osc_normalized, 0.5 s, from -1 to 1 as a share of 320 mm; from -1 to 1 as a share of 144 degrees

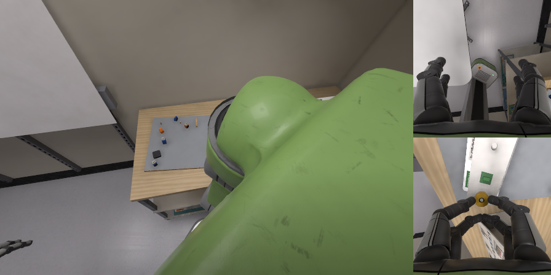R 62 -615 118, 1 0 -100, 54 -84 0, 20, tips 17 -18 146, 18 18 146, -18 5 141, -18 -5 141. L 515 322 202, 0 0 -100, 52 -85 0, 126, tips 18 74 147, 18 -74 147, -18 -74 147, -18 74 147. Base. Head -56 55. Camera 72 -60 784, 32 -48 -82, -83 -56 0

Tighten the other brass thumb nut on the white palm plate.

[-0.001, 0.000, 0.000, 0.000, 0.000, 0.000, 0.58, -0.004, -0.115, 0.057, 0.003, 0.150, 0.091, 0.000, 0.099, 0.062, 0.000, -0.100, 0.062, 0.000, 0.000, 0.000, 0.000, 0.000, 0.000, -1.00, 0.000, 0.000, 0.000, 0.000, 0.000, 0.000, 0.000, 0.000, 0.000, 0.000, 0.000, 0.000, 0.000, 0.000, 0.000, 0.000, 0.000]
